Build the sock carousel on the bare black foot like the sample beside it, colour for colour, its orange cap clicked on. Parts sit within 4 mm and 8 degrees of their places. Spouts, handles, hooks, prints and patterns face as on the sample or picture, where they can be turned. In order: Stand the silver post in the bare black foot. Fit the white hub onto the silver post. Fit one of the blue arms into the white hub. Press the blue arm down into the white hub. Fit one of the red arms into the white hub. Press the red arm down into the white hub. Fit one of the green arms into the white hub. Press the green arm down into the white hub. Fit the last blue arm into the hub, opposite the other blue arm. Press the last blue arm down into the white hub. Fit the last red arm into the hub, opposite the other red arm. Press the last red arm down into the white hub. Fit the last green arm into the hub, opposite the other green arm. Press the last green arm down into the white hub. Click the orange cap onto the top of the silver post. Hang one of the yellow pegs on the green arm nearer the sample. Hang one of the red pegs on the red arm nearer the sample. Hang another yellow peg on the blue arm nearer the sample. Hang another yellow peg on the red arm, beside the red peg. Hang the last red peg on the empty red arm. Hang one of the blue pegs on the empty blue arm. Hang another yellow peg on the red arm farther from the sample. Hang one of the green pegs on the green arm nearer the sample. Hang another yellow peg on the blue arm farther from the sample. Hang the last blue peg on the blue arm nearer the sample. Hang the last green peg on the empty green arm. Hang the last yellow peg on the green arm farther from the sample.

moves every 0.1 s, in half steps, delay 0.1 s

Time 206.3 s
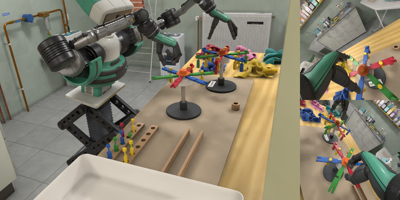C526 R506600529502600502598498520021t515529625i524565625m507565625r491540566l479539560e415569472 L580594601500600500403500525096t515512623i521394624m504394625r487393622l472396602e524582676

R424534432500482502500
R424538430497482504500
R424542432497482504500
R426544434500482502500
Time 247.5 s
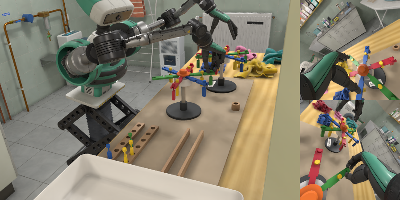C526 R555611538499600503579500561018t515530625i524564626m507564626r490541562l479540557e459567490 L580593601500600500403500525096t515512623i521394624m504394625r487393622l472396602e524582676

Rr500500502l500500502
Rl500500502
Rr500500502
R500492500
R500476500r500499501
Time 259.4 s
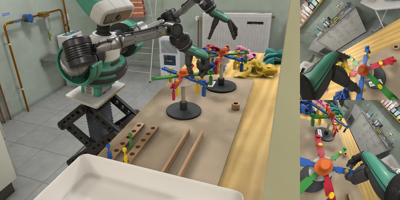C526 R537606518499600501594500533021t515529625i524565626m506565626r490540566l479539559e437566477 L580593601500600500403500525096t515512623i521394624m504394625r487393622l472396602e524582676

R461466472500496500500
R440480455500494500500e439514478
R426494442500494500500e424526472
R419504439500492500500e420536474
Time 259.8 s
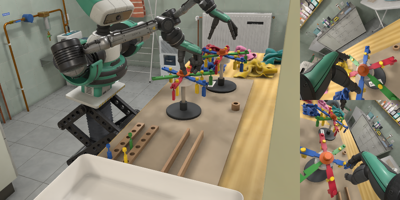C526 R525601510500600501593500536021t515529625i524565626m506565626r490540566l479539559e425569473 L580593601500600500403500525096t515512623i521394624m504394625r487393622l472396602e524582676

R419510439500492500500
R419516439500494502500
R421518437500494502500
R421522437500492502500
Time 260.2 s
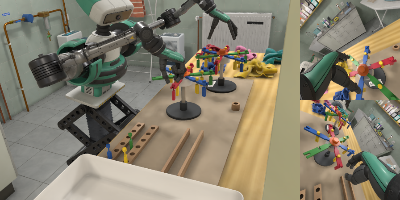C526 R508604496501600501591499541021t515529625i524565626m506565626r490540566l479539559e407579469 L580594601500600500403500525096t515512623i521394624m504394625r487393622l472396602e524582676

R420524439500492502500
R420526441500492502500
R420528439500492502500
R420530439500492502500
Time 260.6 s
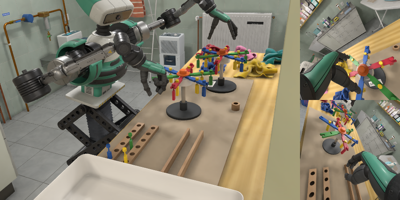C526 R490610483500600501589499546021t515529625i524565626m506565626r490540566l479539559e392591470 L580593601500600500403500525096t515512623i521394624m504394625r487393622l472396602e524582676

R422532439500494502500
R422532441500494500500e451546523
R424534442500492500500e456548524
R424536442500492502500e463544523
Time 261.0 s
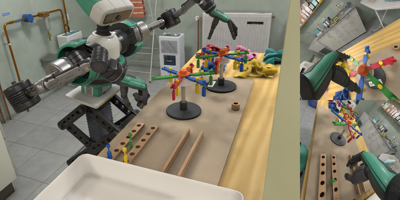C526 R474617470501600501586499551021t515529625i524565626m506565626r490540566l479539559e380602475 L580594601500600500403500525096t515512623i521394624m504394625r487393622l472396602e524582676

R426540442500494502500e467536524
R428544445500494502500e469532524
R435546450500494502500e475526522
R446548456500494502500e480522518
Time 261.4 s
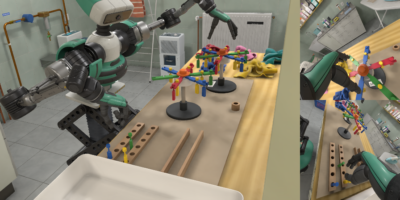C526 R458626458500600501584499555021t515529625i524565626m506565626r490540566l479539559e373609481 L580593601500600500403500525096t515512623i521394624m504394625r487393622l472396602e524582676

R463544470
R482538486500498502500
R495522497
R500508500
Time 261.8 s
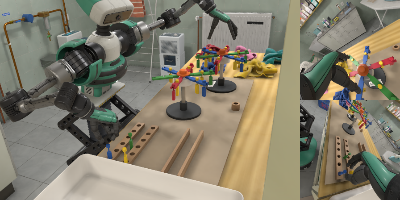C526 R453634454500600501582500557021t515529625i524565626m506565626r490540566l479539559e371612483 L580593601500600500403500525096t515512623i521394624m504394625r487393622l472396602e524582676

hold
hold
R500500500
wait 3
R500510502500498500500
R498520502
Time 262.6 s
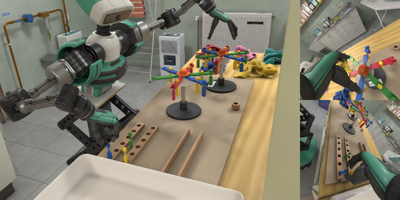C526 R453634454500600501582500557021t515529625i524565626m506565626r490540566l479539559e371612483 L580593601500600500403500525096t515512623i521394624m504394625r487393622l472396602e524582676

R498524500
R500520500
R500510500
hold
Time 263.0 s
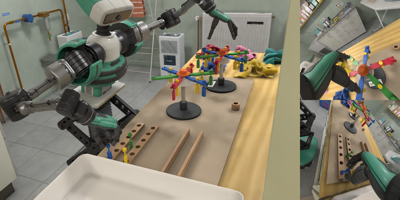C526 R453639454499600501582500557021t515529625i524565626m506565626r490540566l479539559e370612484 L580593601500600500403500525096t515512623i521394624m504394625r487393622l472396602e524582676

hold
Rt500504500i500496500m500496500
Rt500506500i500494500m500494500
Ri500494500m500494500
Rt500502499i500498499m500498499
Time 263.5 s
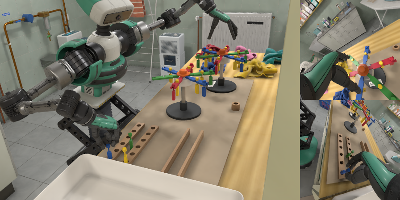C526 R453639454499600501582500557012t515533625i524560626m506561626r490540566l479539559e370612484 L580593601500600500403500525096t515512623i521394624m504394625r487393622l472396602e524582676

Rt500505499i499497499m500497499r500500499l500500499
Ri500497499m500497499r500500497l500500498
Rl500500497
Rr500500497
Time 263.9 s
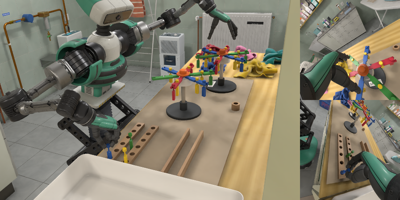C526 R453639454499600501582500557007t515536624i524558625m506558625r490540564l479539558e370612484 L580593601500600500403500525096t515512623i521394624m504394625r487393622l472396602e524582676

Rt501504499r500501498l500501498
Rr500501498
Ri499498500
R500498500
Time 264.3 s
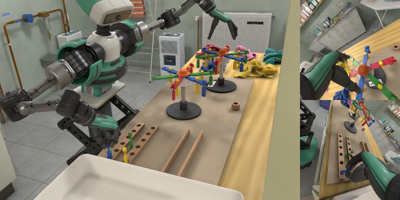C526 R453639454499600501582500557007t515536624i524557625m506558625r490541561l478540555e370612484 L580593601500600500403500525096t515512623i521394624m504394625r487393622l472396602e524582676

R500486500
R500470502
R499460504
R498456508e507502495
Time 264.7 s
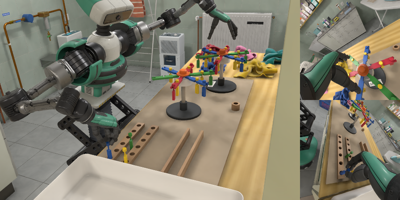C526 R453635455500600501582500557007t515536624i524557626m506558625r490541561l478540555e371611483 L580593601500600500403500525096t515512623i521394624m504394625r487393622l472396602e524582676

R499450526500504500500
R500444549500506500500
R501440567500506500500
R505436576500506500500
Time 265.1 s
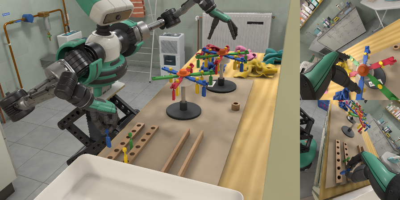C526 R453624462500600500584500555007t515536624i524557626m506558625r490541561l478540555e370612484 L580593600500600500403500525096t515512623i521394624m504394625r487393622l472396602e524582676

R510438582500506500500
R512442584502506500500e510498492
R515444587502508500500
R517444587502508500500
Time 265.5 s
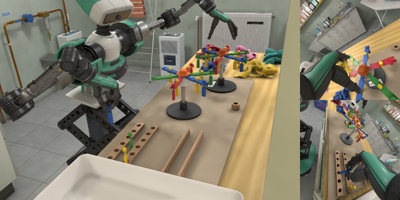C526 R455611480500600500586500551007t515536624i524557626m506558625r490541561l478540555e372611482 L580594601500600500403500525096t515512623i521394624m504394625r487393622l472396602e524582676

R519446586502506500500
R523448586502506500500
R527450587502506500500
R529452588500508500500t499504499
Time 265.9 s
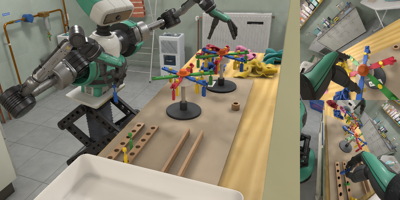C526 R460599499499600500589501546007t515536624i524557626m506558625r490541561l478540555e377603477 L580593601500600500403500525096t515512623i521394624m504394625r487393622l472396602e524582676

R532454586500508500500
R535456589502506500500
R539460588502506500500
R542464586502508500500
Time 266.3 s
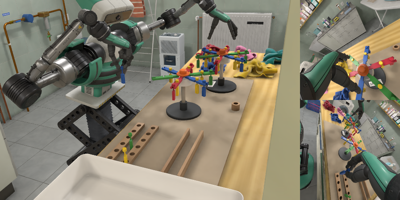C526 R467589518498600500591502542007t515536624i524557626m506558625r490541561l478540555e390588471 L580593601500600500403500525096t515512623i521394624m504394625r487393622l472396602e524582676

R546468587502508498500
R548470587502506498500e573418504
R552476586500506500500e574414515
R556484585500508500500
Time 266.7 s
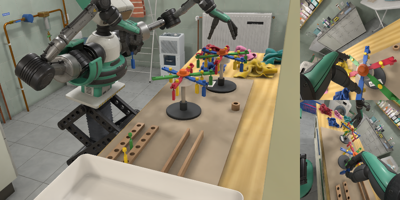C526 R477583537498600500593502537007t515536624i524557626m506558625r490541561l478540555e407570472 L580593601500600500403500525096t515512623i521394624m504394625r487393622l472396602e524582676

R561496584502508498500
R563506580502508498500
R563524574500508498500e572448539
R560542567500506498500e566460538
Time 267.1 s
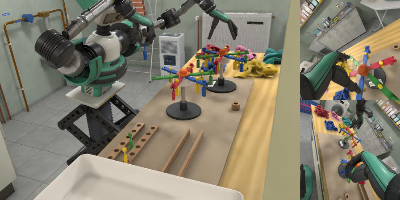C526 R490583555498600500595502531007t515536624i524557626m506558625r490541561l478540555e425556479 L580594601500600500403500525096t515512623i521394624m504394625r487393622l472396602e524582676

R552562553500506498500e557476530
R543578537500508500500e549490520
R529584520500508500500e534500511
R514580509502506498500e522508502
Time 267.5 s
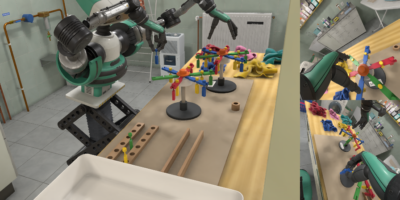C526 R500597566497600500596503527007t515536624i524557626m506558625r490541561l478540555e436553485 L580594601500600500403500525096t515512623i521394624m504394625r487393622l472396602e524582676

R506560501e511508498
R500538498500502498500e507508497
R498520498e502504498
hold
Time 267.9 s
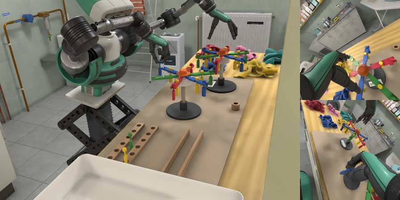C526 R502609567498600501597502524007t515536624i524557626m506558625r490541561l478540555e438554485 L580594601500600500403500525096t515512623i521394624m504394625r487393622l472396602e524582676

Rt501504499
hold
hold
hold
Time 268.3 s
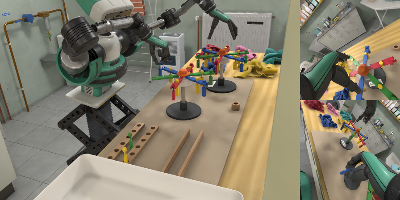C526 R502609566498600501597502524007t515536624i524557626m506558625r490541561l478540555e438554484 L580593601500600500403500525096t515512623i521394624m504394625r487393622l472396602e524582676

hold
R506498489502496498500
R513498476505492497500
R516500473505492497500
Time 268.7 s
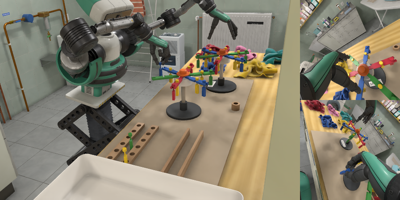C526 R503609564499600502596500527007t515536624i524557626m506558625r490541561l478540555e436557482 L580593601500600500403500525096t515512623i521394624m504394625r487393622l472396602e524582676

R515502476505496497500
R514502482502498498500
R511500486
R510500492500502500500
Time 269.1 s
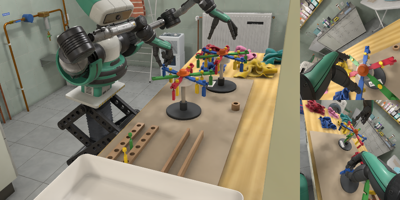C526 R506609560501600504596498529007t515536624i524557626m506558625r490541561l478540555e435560479 L580593601500600500403500525096t515512623i521394624m504394625r487393622l472396602e524582676

R509502496500506500500
R504504499
R500504500500500500500
R498504500
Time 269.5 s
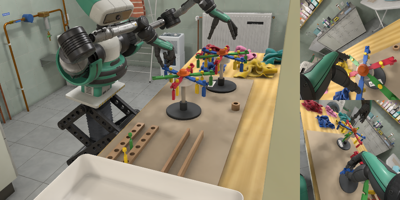C526 R507610559500600504596498527007t515536624i524557626m506558625r490541561l478540555e435560479 L580593601500600500403500525096t515512623i521394624m504394625r487393622l472396602e524582676

hold
hold
hold
hold
Rt500502499i500499499m500499499
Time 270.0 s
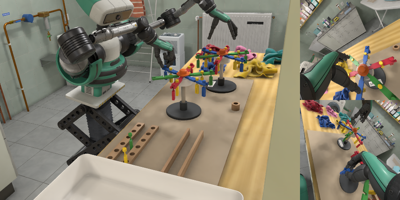C526 R507610559500600504596498527007t515536624i524557626m506558625r490541561l478540555e435560479 L580593601500600500403500525096t515512623i521394624m504394625r487393622l472396602e524582676

Rt499500500i500499500m500499500
Rt500499500i500501500m500501500
Rt500498500i500502500m500502500
Rt500498500i500503500m500503500
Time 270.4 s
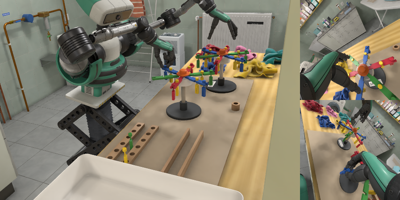C526 R507610559500600504596498527009t515534625i524558626m506559625r490541561l478540555e435560479 L580593601500600500403500525096t515512623i521394624m504394625r487393622l472396602e524582676

Rt500497500i500503500m500503500
Rt500495500i500506500m500505500r500500502l500500501
Rr500499503l500499503
hold
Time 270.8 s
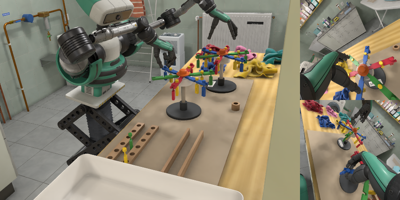C526 R507610559500600504596498527019t515530624i524564625m506564625r490541563l478540557e435560479 L580593601500600500403500525096t515512623i521394624m504394625r487393622l472396602e524582676

Rr500500502l501499503
R500490500r500500502
R500474500
R496462491
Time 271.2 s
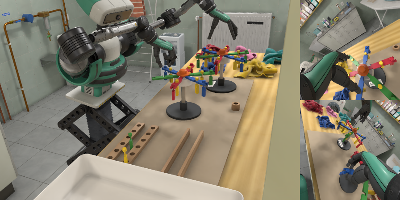C526 R507608559500600504596498527021t515529624i524565625m506565625r490540565l479539559e435560479 L580593601500600500403500525096t515512623i521394624m504394625r487393622l472396602e524582676

R489458475500498500500r500500501
R479464451e449514480
R468476426e429530469
R461490410498498500500e420550463
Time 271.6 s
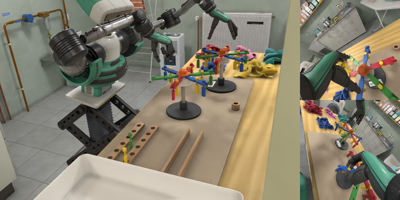C526 R503601549501600504596498528021t515529624i524565625m506565625r490540566l479539560e424564475 L580594601500600500403500525096t515512623i521394624m504394625r487393622l472396602e524582676

R458500404e417560469
R459510402498498502500e417566475
R461514402e418568483
R462520405498498502500e422562494
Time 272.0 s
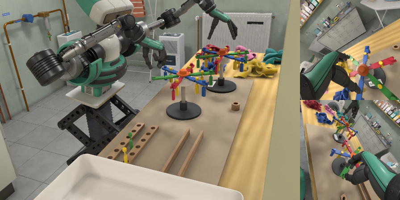C526 R495602528501600504596498530021t515529624i524565625m506565625r490540566l479539560e406578469 L580593601500600500403500525096t515512623i521394624m504394625r487393622l472396602e524582676

R460524406
R460524404498498502500
R462526407498498502500
R463530409498498502500
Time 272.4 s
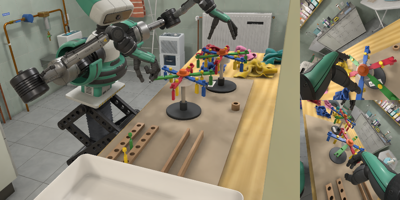C526 R486607508501600503595498531021t515529624i524565625m506565625r490540566l479539560e390592471 L580593601500600500403500525096t515512623i521394624m504394625r487393622l472396602e524582676

R461534409498498502500
R463538409498498502500
R463540411
R464546413498498502500e467536522
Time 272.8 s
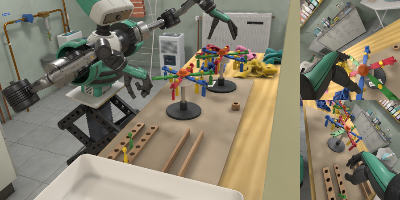C526 R478615488500600502595499532021t515529624i524565625m506565625r490540566l479539560e379601476 L580593601500600500403500525096t515512623i521394624m504394625r487393622l472396602e524582676

R466552416
R472556427498498500500
R477562444498498502500
R485556464
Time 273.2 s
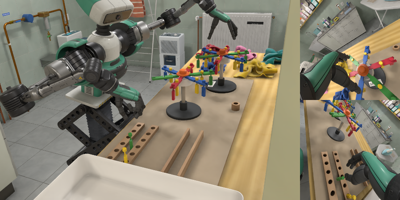C526 R471628472500600501594500534021t515529624i524565625m506565625r490540566l479539560e373606480 L580593601500600500403500525096t515512623i521394624m504394625r487393622l472396602e524582676

R493544484
R499526496498500500500
R500510500
hold
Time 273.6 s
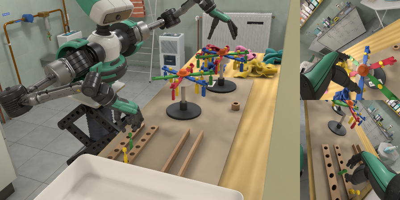C526 R471634470500600500594500534021t515529624i524565625m506565625r490540566l479539560e372607482 L580593601500600500403500525096t515512623i521394624m504394625r487393622l472396602e524582676

hold
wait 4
R500510502
R500520502e497510504
R500522502
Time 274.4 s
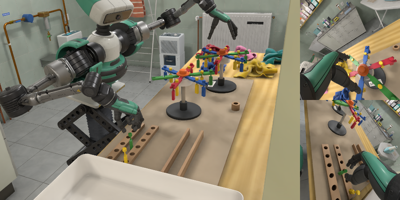C526 R471636470500600500594500534021t515529624i524565625m506565625r490540566l479539560e371608482 L580593601500600500403500525096t515512623i521394624m504394625r487393622l472396602e524582676

R500518500
R500510500
hold
hold
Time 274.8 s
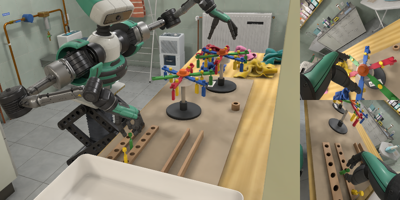C526 R471639470500600500594500534021t515529624i524565625m506565625r490540566l479539560e371608482 L580593601500600500403500525096t515512623i521394624m504394625r487393622l472396602e524582676

hold
Rt500505500i500495500m500495500
hold
Rt500505500i500494500m500495500
Rt500505500i500495500m500495500
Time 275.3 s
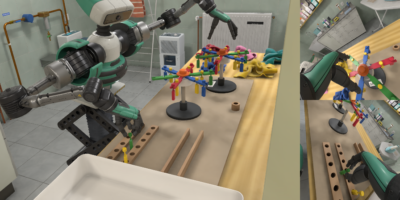C526 R471639470500600500594500534013t515533624i524561626m506561626r490540566l479539560e371608482 L580593601500600500403500525096t515512623i521394624m504394625r487393622l472396602e524582676

Rt501504499i500497499m500497499r500500499l500500499
Rt500502500i500498500m500498500r499500500l500500501
Rt500504499i499498499m500498499r500500499l500500499
Ri499497499r500500498l500500498
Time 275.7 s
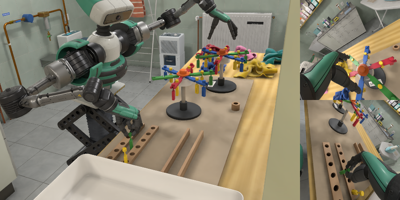C526 R471639470500600500594500534008t515535625i524558626m506558626r490540566l479539560e371608482 L580593601500600500403500525096t515512623i521394624m504394625r487393622l472396602e524582676

Rt500505498m500497498r500500497
Rm500497499r500500497l500500497
Rl500501498
Rr500501498
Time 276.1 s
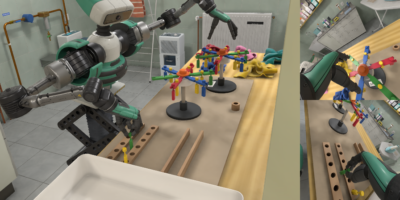C526 R471639470500600500594500534006t515536624i523557625m506558625r490540562l479539556e371608482 L580593601500600500403500525096t515512623i521394624m504394625r487393622l472396602e524582676

hold
R500492500
R500478500
R500466500500502500500
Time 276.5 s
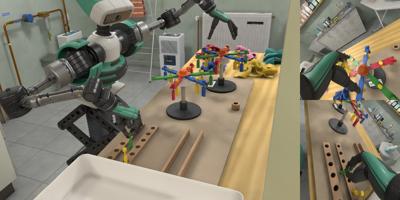C526 R471638470500600500594500534006t515535624i523557625m506558625r490541561l478540556e371608482 L580593601500600500403500525096t515512623i521394624m504394625r487393622l472396602e524582676

R500458502500506500500
R501448506500514500500
R504438513500524500500
R506434522500532500500
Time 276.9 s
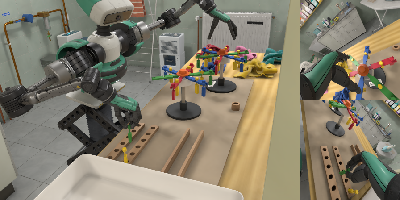C526 R471628471500600500596500526006t515535624i523557625m506558625r490541561l478540556e372606481 L580593601500600500403500525096t515512623i521394624m504394625r487393622l472396602e524582676

R508434532500534500500e510496492
R510438541500536500500
R512444549500536500500
R513450556500536500500
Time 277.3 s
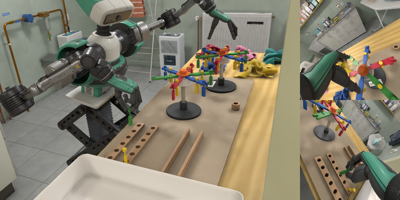C526 R473614478500600500600500500006t515535624i523557625m506558625r490541561l478540556e375604479 L580593601500600500403500525096t515512623i521394624m504394625r487393622l472396602e524582676

R515454558500534500500
R516460560500534500500
R516464564502536500500
R517468567502536500500
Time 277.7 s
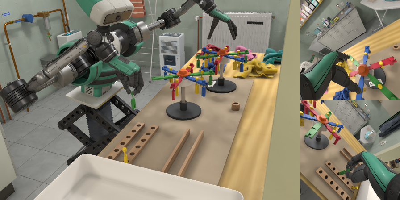C526 R476605491500600499597500475006t515535624i523557625m506558625r490541561l478540556e383596474 L580593601500600500403500525096t515512623i521394624m504394625r487393622l472396602e524582676

R517472567500536500500
R519476569500536500500e571430484
R518480571500536500500e577420491
R518486573500536500500e586422497
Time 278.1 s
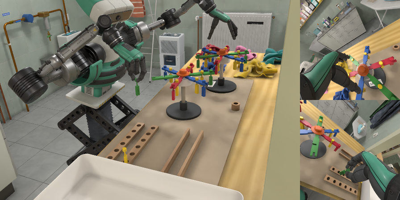C526 R480599506500600499586500450006t515535624i523557625m506558625r490541561l478540556e398582470 L580593601500600500403500525096t515512623i521394624m504394625r487393622l472396602e524582676

R518492573502536500500e592422508
R520498573502536500500
R518508571502536500500
R516524564500534500500
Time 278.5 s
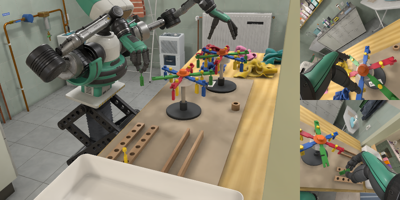C526 R484598522499600499570500428006t515535624i523557625m506558625r490541561l478540556e419565474 L580593601500600500403500525096t515512623i521394624m504394625r487393622l472396602e524582676

R514540552500532500500e572452535
R510544533502526500500e543460531
R504536513502516498500e514476519
R500522502500508498500
